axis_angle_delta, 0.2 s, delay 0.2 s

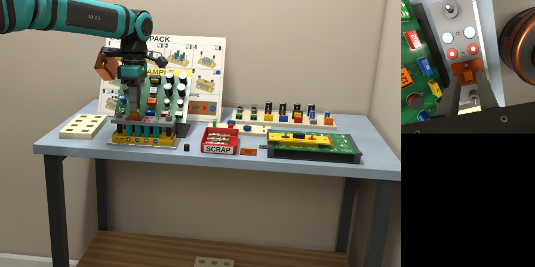R 566 -220 959, 0 0 -100, -100 2 0, 26. Camera -696 -525 1312, 94 9 -32, 10 -99 3

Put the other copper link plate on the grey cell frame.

position: -0.6 -7.8 2.3; rotation: 0.84 -0.44 -0.32 0.1
